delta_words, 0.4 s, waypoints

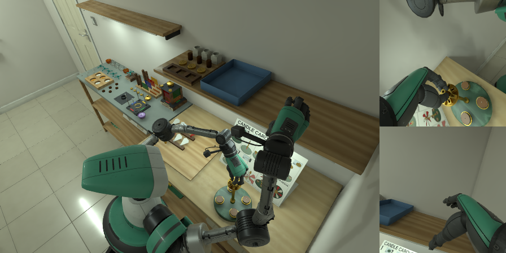R 226 456 482, 18 64 75, 58 -68 45, 96, tips 15 -12 123, 21 106 124, 4 106 125, -13 107 122, -28 104 102. L 125 900 547, 1 100 1, -49 0 87, 5, tips 16 -36 124, 23 -53 125, 6 -59 125, -10 -43 56, -22 -42 51. Base. Camera 1133, -6 70 71, 100 9 0

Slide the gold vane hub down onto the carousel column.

R up 1 tipaway 0i500500500m500500500r500500500 L down 15 close 5t501481493i499506498m499515492r500500500l501501502 B500500500
